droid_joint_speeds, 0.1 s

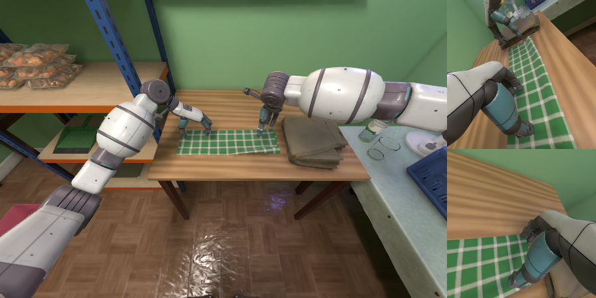R joints 110 45 -97 103 54 -83 99, 757 -193 864, -14 10 -99, 81 -56 -17, 94, tips 21 1 154, 30 115 155, 6 115 155. L joints 65 30 -30 92 71 -85 -44, 741 133 838, 1 0 -100, -22 98 0, 84, tips 21 -6 153, 30 -110 155, 6 -110 154. Torso joints 437. Base. Head 0 52. Camera 210 0 1385, 62 0 -78, 0 -100 0

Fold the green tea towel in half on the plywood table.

[-0.05, 0.00, -0.01, -0.01, -0.05, 0.04, 0.02, 0.21, 0.000, 0.000, 0.000, 0.000, 0.000, 0.000, 0.000, 0.000, 0.000, -0.01, 0.01, 0.00, 0.02, 0.00, 0.00, 0.01, 0.30, 0.000, 0.000, 0.000, 0.000, 0.000, 0.000, 0.000, 0.000, 0.000, 0.000, 0.003, 0.001, 0.00, 0.00, 0.00]
